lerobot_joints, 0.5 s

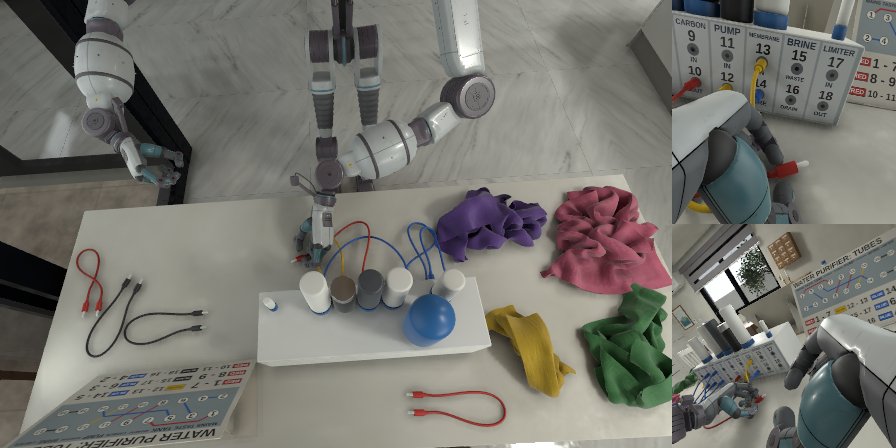R joints -27 66 16 97 -23 46 142, 474 -481 182, 9 90 -43, 99 -1 17, 11, tips 24 36 133, 26 81 135, 8 54 93. L joints 51 17 -80 89 -13 -56 127, 682 -181 4, 34 -58 -74, -92 -38 -12, 11, tips 24 -36 133, 26 -81 135, 9 -53 93. Torso joints 553. Base. Camera 1049 -53 970, -43 -2 -90, 6 100 -5
{"right_j1.pos": -26.7, "right_j2.pos": 66.1, "right_j3.pos": 16.3, "right_j4.pos": 96.8, "right_j5.pos": -23.1, "right_j6.pos": 45.6, "right_j7.pos": 142.2, "right_grip.pos": 10, "right_thumb_x.pos": 24.1, "right_thumb_y.pos": 35.5, "right_thumb_z.pos": 133.3, "right_index_x.pos": 25.9, "right_index_y.pos": 80.6, "right_index_z.pos": 135.2, "right_middle_x.pos": 8.3, "right_middle_y.pos": 54.0, "right_middle_z.pos": 92.6, "left_j1.pos": 51.2, "left_j2.pos": 17.4, "left_j3.pos": -79.8, "left_j4.pos": 89.3, "left_j5.pos": -13.4, "left_j6.pos": -56.4, "left_j7.pos": 127.1, "left_grip.pos": 9, "left_thumb_x.pos": 24.4, "left_thumb_y.pos": -36.0, "left_thumb_z.pos": 132.9, "left_index_x.pos": 26.0, "left_index_y.pos": -80.6, "left_index_z.pos": 134.6, "left_middle_x.pos": 8.7, "left_middle_y.pos": -53.5, "left_middle_z.pos": 92.7, "t1.pos": 553.3, "forward.pos": 0.0, "left.pos": 0.0, "turn_left.pos": 0.0}

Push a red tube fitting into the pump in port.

{"right_j1.pos": -26.6, "right_j2.pos": 66.1, "right_j3.pos": 16.3, "right_j4.pos": 96.8, "right_j5.pos": -23.0, "right_j6.pos": 45.6, "right_j7.pos": 142.2, "right_grip.pos": 10, "right_thumb_x.pos": 23.7, "right_thumb_y.pos": 35.2, "right_thumb_z.pos": 133.1, "right_index_x.pos": 25.4, "right_index_y.pos": 81.2, "right_index_z.pos": 135.6, "right_middle_x.pos": 8.2, "right_middle_y.pos": 53.9, "right_middle_z.pos": 92.6, "left_j1.pos": 50.7, "left_j2.pos": 17.4, "left_j3.pos": -79.7, "left_j4.pos": 89.1, "left_j5.pos": -13.9, "left_j6.pos": -56.0, "left_j7.pos": 127.7, "left_grip.pos": 4, "left_thumb_x.pos": 24.4, "left_thumb_y.pos": -40.9, "left_thumb_z.pos": 133.4, "left_index_x.pos": 26.4, "left_index_y.pos": -79.4, "left_index_z.pos": 135.4, "left_middle_x.pos": 8.7, "left_middle_y.pos": -54.5, "left_middle_z.pos": 92.7, "t1.pos": 552.9, "forward.pos": 0.0, "left.pos": 0.0, "turn_left.pos": 0.0}
